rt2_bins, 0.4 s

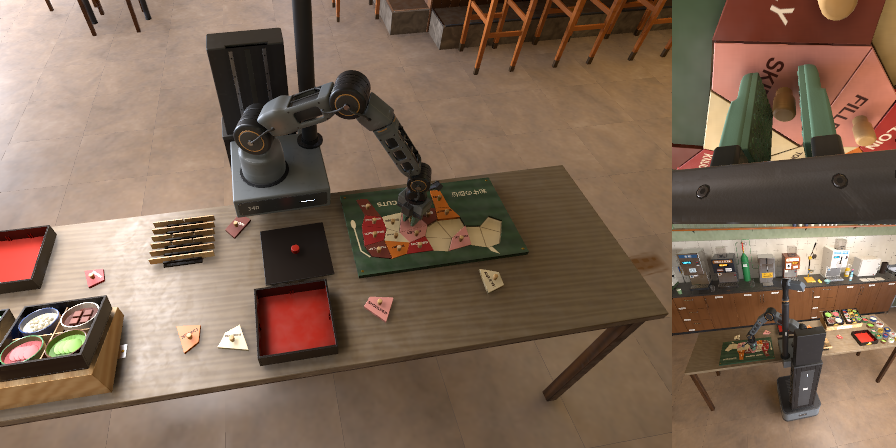R 239 457 23, 0 0 -100, 80 60 0, 21. Base. Camera 1135 42 1148, -63 11 -77, 18 98 0

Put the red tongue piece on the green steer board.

0 128 126 147 128 128 128 167 128 128 128
